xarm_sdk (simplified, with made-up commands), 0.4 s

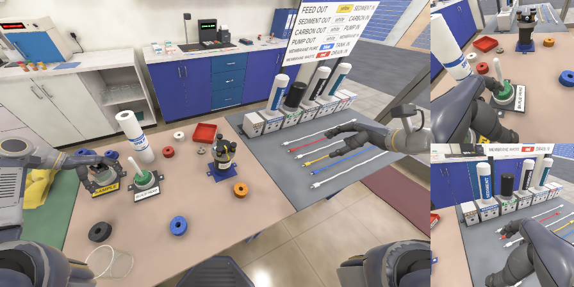R 452 -396 1142, 22 51 -84, 92 -39 0, 84, tips 15 -3 124, 23 96 125, 6 97 125, -10 40 66, -22 39 59. L 388 407 1012, -31 -34 -89, -79 61 4, 84, tips 14 3 125, 24 -96 125, 7 -96 126, -10 -41 64, -22 -40 57. Base. Head 0 46. Camera 113 0 1493, 70 0 -72, 0 -100 0
right.set_servo_cartesian([451.7, -396.0, 1141.5, 179.8, -33.3, 67.3])
right.set_gripper_position(743)
right.move_thumb(15.2, -2.7, 124.4)
right.move_index(23.4, 96.0, 125.4)
right.move_middle(6.0, 96.5, 125.3)
right.move_ring(-9.8, 40.5, 66.3)
right.move_little(-21.7, 38.6, 59.4)
left.set_servo_cartesian([388.3, 407.2, 1011.7, 177.3, -27.4, -126.7])
left.set_gripper_position(743)
left.move_thumb(14.4, 2.9, 124.6)
left.move_index(23.6, -95.9, 125.4)
left.move_middle(6.6, -96.1, 125.7)
left.move_ring(-9.9, -41.2, 64.3)
left.move_little(-21.9, -39.8, 56.9)
base.move(0.0, 0.0, 0.0)
head.move(0.0, 45.8)

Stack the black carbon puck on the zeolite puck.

right.set_servo_cartesian([451.7, -396.0, 1141.6, 179.8, -33.3, 67.3])
right.set_gripper_position(739)
right.move_thumb(15.2, -2.6, 124.7)
right.move_index(23.7, 96.1, 125.5)
right.move_middle(6.1, 96.9, 125.3)
right.move_ring(-9.9, 40.6, 66.3)
right.move_little(-21.5, 38.6, 59.2)
left.set_servo_cartesian([296.2, 427.8, 982.2, 178.9, -28.6, -143.4])
left.set_gripper_position(741)
left.move_thumb(14.5, 2.3, 124.6)
left.move_index(23.6, -96.1, 125.4)
left.move_middle(6.7, -96.2, 125.7)
left.move_ring(-9.9, -40.2, 66.0)
left.move_little(-21.9, -39.7, 58.5)
base.move(0.0, -0.1, 0.0)
